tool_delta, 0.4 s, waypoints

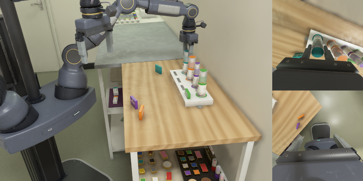R -141 254 734, 0 100 0, -59 0 -81, 110. L 251 434 1167, 0 100 0, 31 0 -95, 42. Base. Camera 564, -3 48 88, 100 5 0

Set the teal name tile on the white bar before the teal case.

R500500500 L499500499500499500514 B500500500
